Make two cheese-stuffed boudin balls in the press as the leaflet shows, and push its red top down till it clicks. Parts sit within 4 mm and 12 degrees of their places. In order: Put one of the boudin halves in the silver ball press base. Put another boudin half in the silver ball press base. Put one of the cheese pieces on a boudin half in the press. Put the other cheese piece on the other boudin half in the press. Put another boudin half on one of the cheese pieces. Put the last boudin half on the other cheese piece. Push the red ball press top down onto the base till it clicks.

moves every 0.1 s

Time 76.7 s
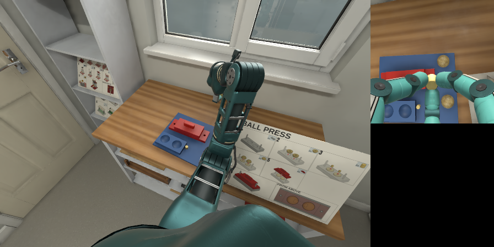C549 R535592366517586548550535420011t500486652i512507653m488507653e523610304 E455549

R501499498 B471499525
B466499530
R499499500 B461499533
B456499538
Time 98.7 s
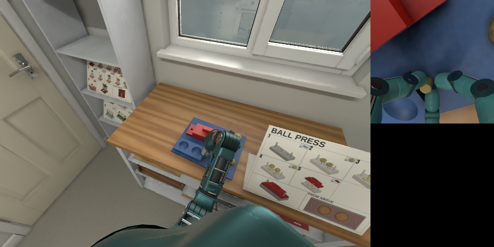C549 R529666344488599506503507400013t500483652i510506651m487508652e509642272 E455549

Rt500504499
hold
hold
R503499498
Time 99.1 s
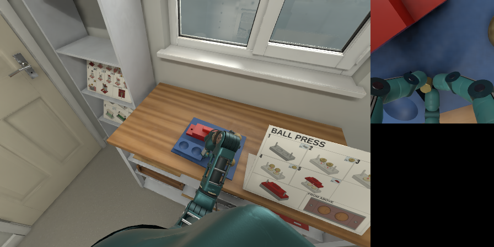C549 R529666344488599506503507400011t500483653i509505651m487508653e509642272 E455549

R506499497
R507499497
R506501497t500503499m503498499
R503501498t500501500m501499500
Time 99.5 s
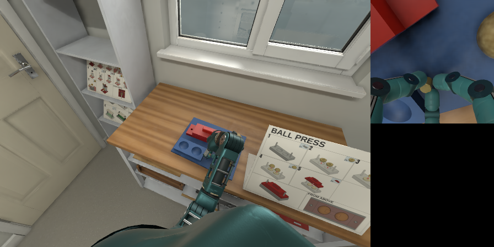C549 R532666343488599506503507400012t500483653i509505651m486508653e510641271 E455549

Rt500499500m499500500
Rt500499500i501501500
Rt500498499i502501500m498501499
Rt500497499i503502500m498501499
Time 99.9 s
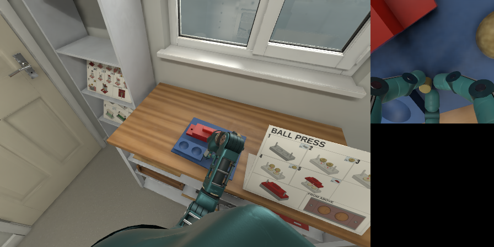C549 R532666343488599506503507400015t500481653i510506651m485509653e511641271 E455549

Rt500496500i504502500m496502500
Rt500498500i506503500
Ri506503501m498501500
R499500500499500499500
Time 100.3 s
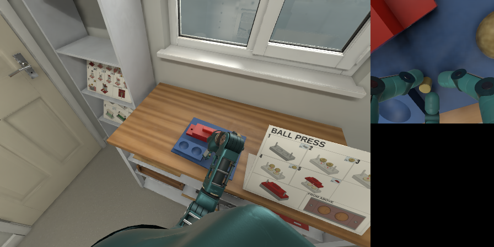C549 R532666343488599506503507400023t500479652i516509651m482510653e510641271 E455549

R498499501498500497500i503502501
R497499501498500496500i502501501
R497499501498500496500
R497499501498500496500
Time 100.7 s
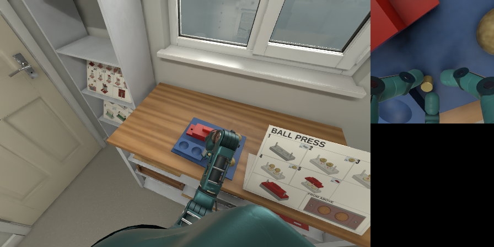C549 R531665343493600503503504400025t500479652i518510652m482510652e509641272 E455549

R497499502498500496500
R497500502498500496500
R497500501498499496500
hold
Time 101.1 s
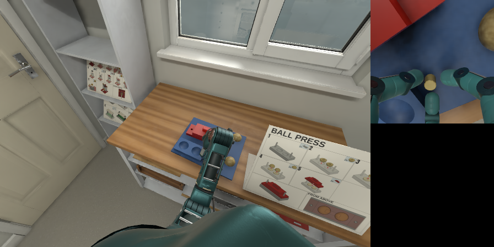C549 R530665343499600500504500400025t500479652i518510652m482510652e508641274 E455549

R500499500
hold
hold
R499500501
Rt500502500i498499500m502499500
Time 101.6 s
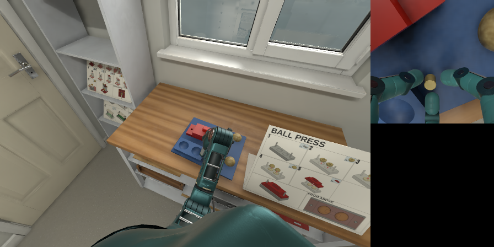C549 R530665344499600500504500400025t500479652i518510652m482510652e507641274 E455549

R499500501t500505500i496498500m504497500
hold
Rt500505500i496498500m505497500
Rt500505500i496498500m505497500
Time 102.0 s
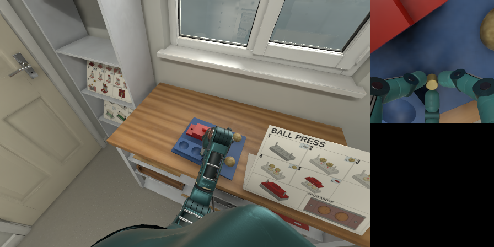C549 R530665344499600500504500400016t500484652i514508652m486508653e507641274 E455549

Rt500501500i499500500m501499500
Rt500503499i496498498m504498498
Rm504498497
Rt500504499i495497498m505497498
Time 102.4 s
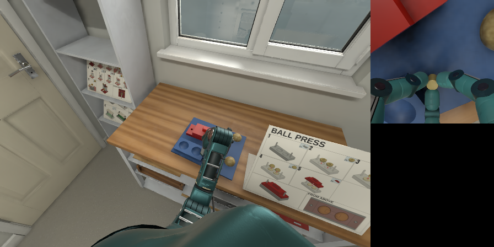C549 R530665344499600500504500400012t500486652i513507652m488507653e507641274 E455549

hold
hold
Rt500503498
hold
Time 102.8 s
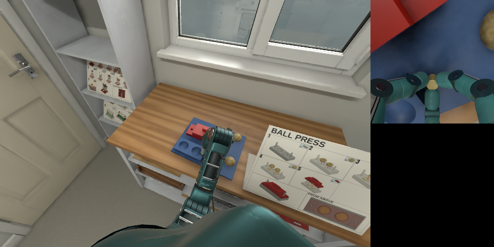C549 R530665344499600500504500400011t500486653i512507652m488507653e507641274 E455549

R500499500
R500491500
R500481500
R500470501502499499500
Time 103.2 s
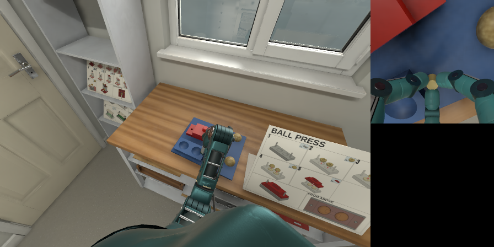C549 R530661344499600500504500400011t500486652i512507652m488507653e508640276 E455549

R500462503504498498500
R499455507507496497500
R498451509509493496500
R498450511511491496500
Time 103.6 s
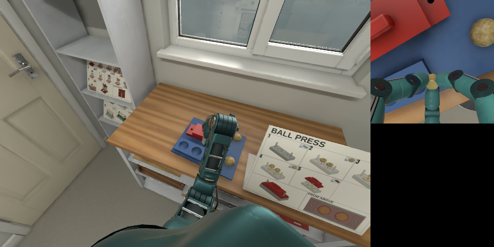C549 R529642347504599511511510401011t500486652i512507652m488507653e511635283 E455549

R499450513512490495500
R500450514512489494500
R500450514512489494500
R500450515511488494500
